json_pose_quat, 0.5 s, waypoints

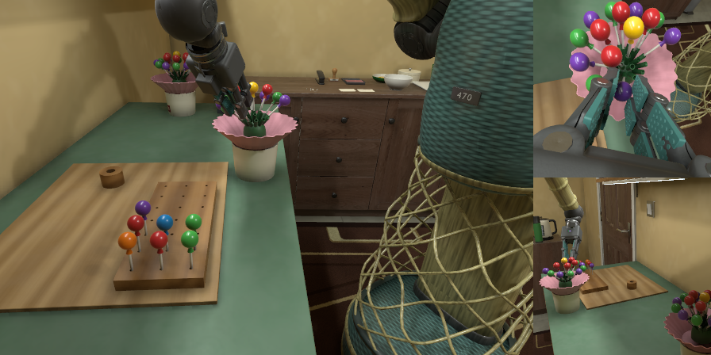R 620 -222 195, -53 -40 -75, -57 82 -4, 20. Camera 917 392 380, -46 -76 -46, -86 51 2
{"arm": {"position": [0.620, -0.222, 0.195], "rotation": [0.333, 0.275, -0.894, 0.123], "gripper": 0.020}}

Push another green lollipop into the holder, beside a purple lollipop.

{"arm": {"position": [0.622, -0.222, 0.198], "rotation": [0.333, 0.274, -0.894, 0.122], "gripper": 0.030}}
